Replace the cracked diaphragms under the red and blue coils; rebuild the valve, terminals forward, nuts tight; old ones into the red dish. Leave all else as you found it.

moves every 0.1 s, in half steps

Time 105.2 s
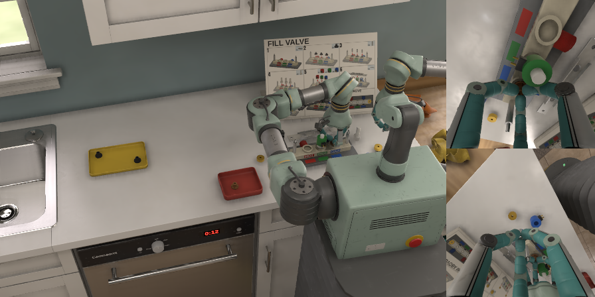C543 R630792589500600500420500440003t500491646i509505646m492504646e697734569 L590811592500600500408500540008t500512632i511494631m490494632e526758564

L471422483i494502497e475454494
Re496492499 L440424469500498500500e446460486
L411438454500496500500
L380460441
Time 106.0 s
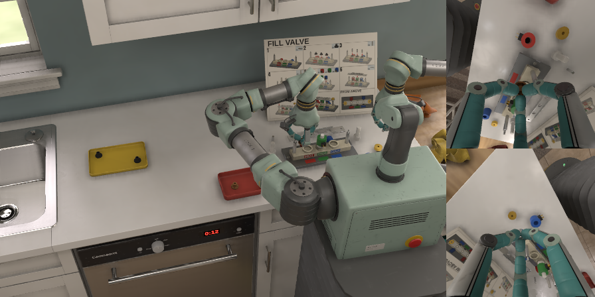C543 R630792589500600500420500440003t500491646i509505646m492504646e697733569 L557798576501600500407501537007t500511632i511494632m490494632e493752550

L357540424
L359546427500496502500
L362550429500496500500
L372548433500496500500
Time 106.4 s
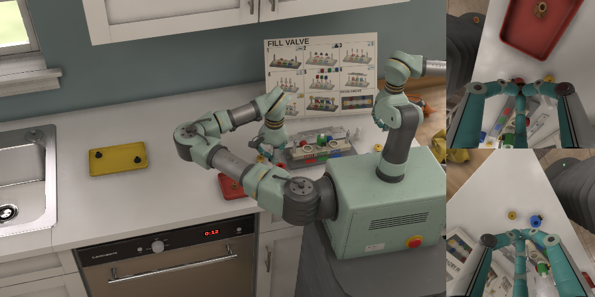C543 R630792588500600500420500440003t500491646i509505646m492504646e697733569 L532806563501600500406500535007t500511632i511494632m490494632e471757529

L385546439
L409538452500498502500
L433528464
L461516477
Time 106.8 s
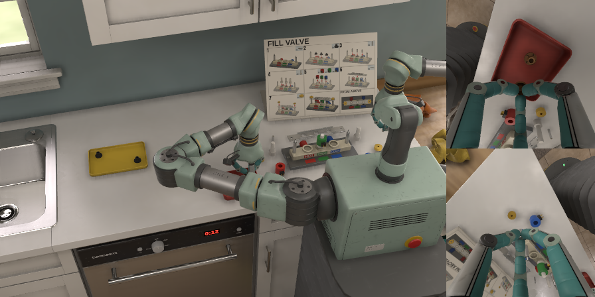C543 R629792588500600500420500440003t500491646i509505646m492504646e697733569 L514814554501600500406501534007t500511632i511494632m490494632e460760510

hold
hold
hold
hold
hold
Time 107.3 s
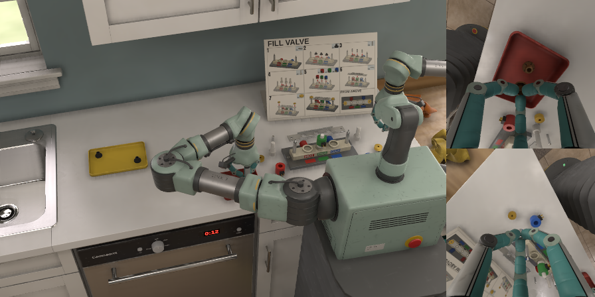C543 R630792589500600500420500440003t500491646i509505646m492504646e697733569 L512815553500600500406500533007t500511632i511494632m490494632e459760507

Rt499509495m509494495 L502498498
L504498501
hold
hold
